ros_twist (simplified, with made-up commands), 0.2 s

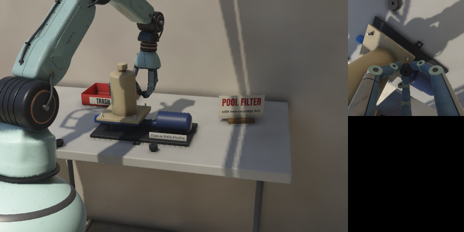R 527 -4 888, -14 4 -99, 31 -95 -8, 22, tips 0 -18 146, 17 9 146, -17 10 146. Base. Camera -736 -735 1389, 83 41 -38, 44 -90 -1

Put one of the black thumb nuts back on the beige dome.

twist: {linear: {x: -0.002, y: -0.002, z: 0.001}, angular: {x: -0.04, y: 0.00, z: -0.01}}
gripper: {position: 0.007}
thumb: {thumb_x: 0.000, thumb_y: 0.000, thumb_z: 0.000}
index: {index_x: -0.007, index_y: 0.006, index_z: -0.002}
middle: {middle_x: 0.000, middle_y: 0.000, middle_z: 0.000}
cmd_vel: {linear: {x: 0.000, y: 0.000}, angular: {z: 0.00}}
